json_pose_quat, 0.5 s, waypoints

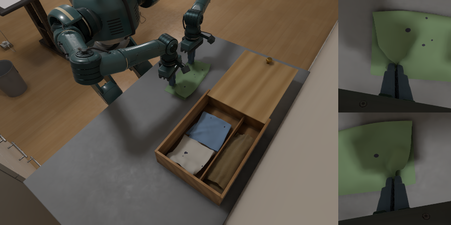R 395 -40 31, -1 7 -100, 13 -99 -7, 3. L 382 122 30, 1 -6 -100, 0 -100 6, 3. Base. Camera 841 -560 739, -40 43 -80, 79 62 -6
{"right": {"position": [0.395, -0.040, 0.031], "rotation": [0.034, -0.997, -0.068, 0.001], "gripper": 0.003}, "left": {"position": [0.382, 0.122, 0.030], "rotation": [0.031, 1.000, 0.001, 0.003], "gripper": 0.003}, "base": [0.000, 0.000, 0.000]}

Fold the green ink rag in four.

{"right": {"position": [0.393, -0.040, 0.027], "rotation": [0.034, -0.997, -0.066, 0.001], "gripper": 0.004}, "left": {"position": [0.380, 0.122, 0.026], "rotation": [0.031, 1.000, 0.003, 0.003], "gripper": 0.005}, "base": [0.000, -0.001, 0.000]}
